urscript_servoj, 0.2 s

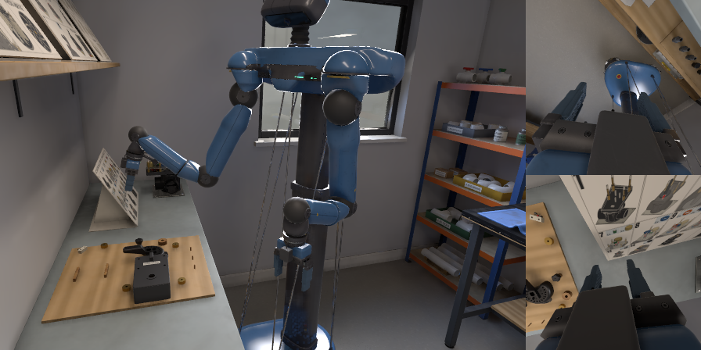R joints 47 17 109 -1 -113 -16, 401 -565 1048, 15 -18 -97, -53 -85 8, 48. L joints 5 -20 131 0 -110 -5, 299 234 939, 0 0 -100, 0 -100 0, 94. Torso joints 774. Base. Camera 1028 761 1541, -71 -64 -30, -68 73 4
servoj([0.8223, 0.3053, 1.9101, -0.0120, -1.9735, -0.2810]) # right
rq_move(126) # right
servoj([0.0823, -0.3537, 2.2844, -0.0018, -1.9281, -0.0798]) # left
rq_move(0) # left
set_torso([0.774])
set_base([0.000, 0.000, 0.0000])

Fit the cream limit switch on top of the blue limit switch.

servoj([0.7238, 0.3815, 1.7672, -0.0004, -1.9752, -0.0840]) # right
servoj([0.0823, -0.3529, 2.2836, -0.0014, -1.9284, -0.0797]) # left
set_base([0.000, 0.000, 0.0001])
